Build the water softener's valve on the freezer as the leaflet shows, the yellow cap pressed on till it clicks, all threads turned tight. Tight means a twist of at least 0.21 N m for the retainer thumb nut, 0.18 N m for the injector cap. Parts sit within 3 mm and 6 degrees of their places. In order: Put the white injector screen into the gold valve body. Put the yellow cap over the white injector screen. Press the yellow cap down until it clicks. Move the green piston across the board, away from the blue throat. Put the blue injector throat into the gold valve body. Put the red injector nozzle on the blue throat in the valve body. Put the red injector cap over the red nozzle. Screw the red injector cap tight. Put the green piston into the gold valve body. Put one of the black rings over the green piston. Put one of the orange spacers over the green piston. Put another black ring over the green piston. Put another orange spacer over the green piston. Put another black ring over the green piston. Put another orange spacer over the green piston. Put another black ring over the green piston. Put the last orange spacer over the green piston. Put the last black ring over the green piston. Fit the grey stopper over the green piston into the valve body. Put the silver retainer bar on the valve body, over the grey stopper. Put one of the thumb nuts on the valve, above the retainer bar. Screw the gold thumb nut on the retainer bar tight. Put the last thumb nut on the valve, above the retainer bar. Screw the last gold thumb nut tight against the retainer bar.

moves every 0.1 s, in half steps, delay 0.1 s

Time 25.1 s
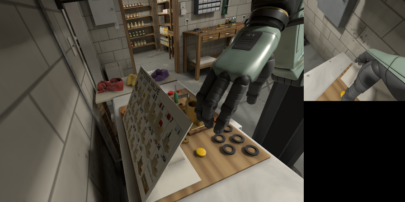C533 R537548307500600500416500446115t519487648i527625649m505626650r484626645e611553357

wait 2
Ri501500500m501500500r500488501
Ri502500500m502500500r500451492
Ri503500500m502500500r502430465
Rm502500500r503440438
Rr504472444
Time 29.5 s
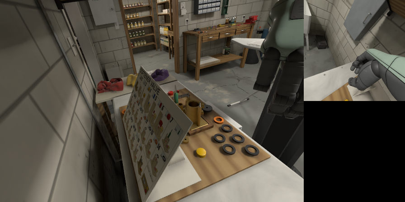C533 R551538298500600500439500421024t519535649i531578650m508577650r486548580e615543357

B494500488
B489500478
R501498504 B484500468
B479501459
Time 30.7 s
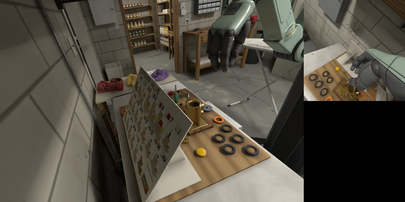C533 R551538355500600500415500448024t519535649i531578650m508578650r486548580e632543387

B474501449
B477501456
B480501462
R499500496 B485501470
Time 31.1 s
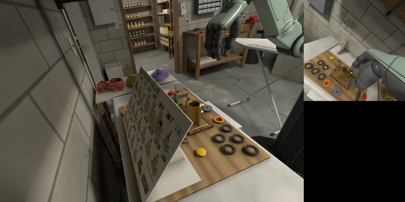C533 R558538379500600500407500463024t519535649i531578650m508578650r486548580e643543397

B490501480
B495500489
B501500495
B512500493
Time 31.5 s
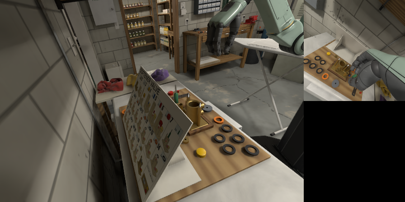C533 R562537388500600500405500469024t519535649i531578650m508578650r486548580e648543401

R497502499 B525500486
B536500478
B545499473
R493504504 B550499470
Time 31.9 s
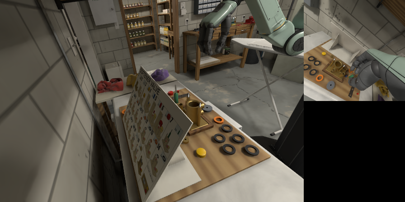C533 R552537393499600501404499472024t519535649i531578650m508578650r486548580e638543403

B553499471
B552499472
R502498499 B547499473
B540499477
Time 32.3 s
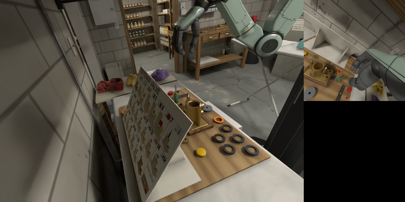C533 R528538409500600500402500481024t519535649i531578650m508578650r486548580e616543411

B530499483
B518500490
R507496496
hold
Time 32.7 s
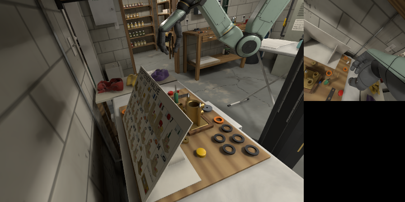C533 R515538420500600500401500486024t519535649i531578650m508578650r486548580e602543416

R506496498
hold
hold
hold
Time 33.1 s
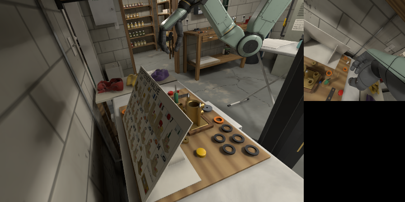C533 R516537419500600500401500486024t519535649i531578650m508578650r486548580e602543416

hold
hold
hold
hold
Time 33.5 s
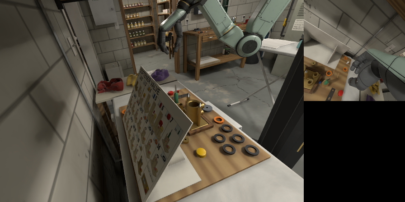C533 R516538419500600500401500486024t519535649i531578650m508578650r486548580e602543416

hold
hold
hold
hold
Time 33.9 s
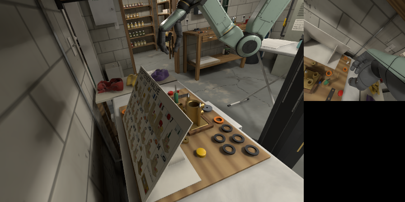C533 R515538419500600500401500486024t519535649i531578650m508578650r486548580e602543416

hold
hold
R494500489499492503500
R490500478496484506500
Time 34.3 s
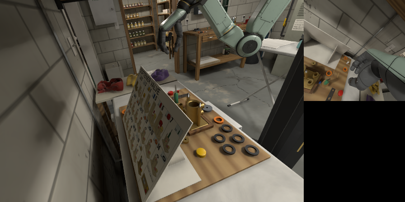C533 R516538419500600500401500486024t519535649i531578650m508578650r486548580e602543416

R484498467494476506500
R480498460493470509500
R479498458493468511500
R479498458493468511500
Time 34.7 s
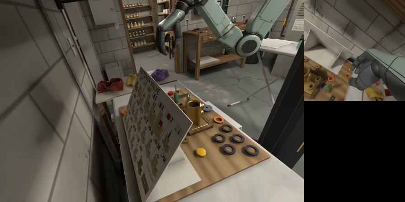C533 R512537412495600496405494469024t519535649i531578650m508578650r486548580e602543416

R479500457491468510500
R479500457491468510500
R479498458491468511500
R479498457491468511500
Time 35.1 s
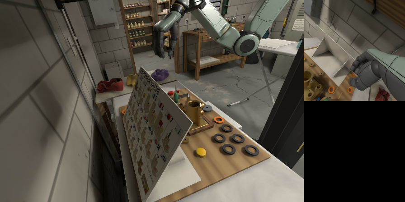C533 R507537402490599489416485447024t519535649i531578650m508578650r486548580e599542417

R479498457491468510500
R479498457493468509500
R479498458493468511500
R477500459491468511500
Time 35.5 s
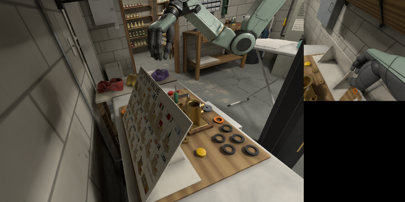C533 R502536392486597480434476429024t519535649i531578650m508578650r486548580e594540417

R478500465491468510500
R477500470493472509500
R463498466496482506500
R450500458
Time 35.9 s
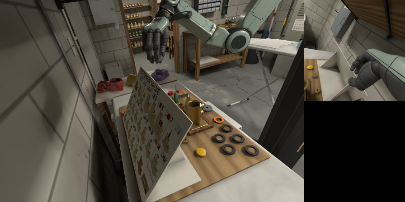C533 R497536383485594471455467417024t519535649i531578650m508578650r486548580e588536417

R432500451
R422504451
R427510460506502498500
R439516470513502495500
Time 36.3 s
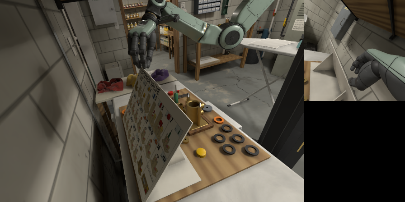C533 R483537373486594469458466416024t519535649i531578650m508578650r486548580e577529413

R450524477522502490500
R457534481530502488500
R459540480531500487500
R459540480531500485500
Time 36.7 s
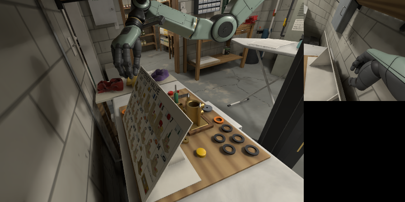C533 R471543368493599484456483412024t519535649i531578650m508578650r486548580e565519407

R461536486529502486500
R466534488526502489500
R471530491523502492500
R478522491519500493500
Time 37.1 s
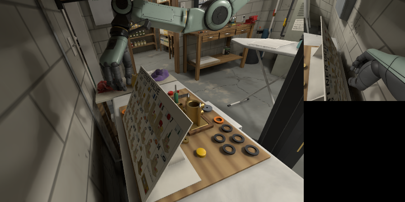C533 R463551365504600506455507411024t519535649i531578650m508578650r486548580e554506400

R485512494513500495500
hold
hold
R501502502
